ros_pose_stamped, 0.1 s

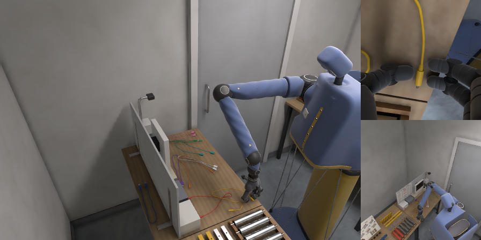R 472 125 2, -5 2 -100, -85 -52 3, 20, tips 0 -22 158, 15 20 160, -15 21 160. Base. Camera 956 1218 1389, -3 -83 -56, -100 6 -3
pose: {position: {x: 0.4716, y: 0.1249, z: 0.0020}, orientation: {x: 0.871, y: -0.490, z: -0.029, w: 0.003}}
gripper: {position: 0.0196}
thumb: {thumb_x: 0.0000, thumb_y: -0.0217, thumb_z: 0.1578}
index: {index_x: 0.0152, index_y: 0.0201, index_z: 0.1595}
middle: {middle_x: -0.0152, middle_y: 0.0206, middle_z: 0.1597}
base: {forward: 0.0000, left: 0.0000, turn_left: 0.000}

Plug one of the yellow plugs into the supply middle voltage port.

pose: {position: {x: 0.4710, y: 0.1250, z: -0.0003}, orientation: {x: 0.871, y: -0.490, z: -0.030, w: 0.002}}
gripper: {position: 0.0207}
thumb: {thumb_x: 0.0000, thumb_y: -0.0225, thumb_z: 0.1582}
index: {index_x: 0.0152, index_y: 0.0206, index_z: 0.1602}
middle: {middle_x: -0.0152, middle_y: 0.0209, middle_z: 0.1598}
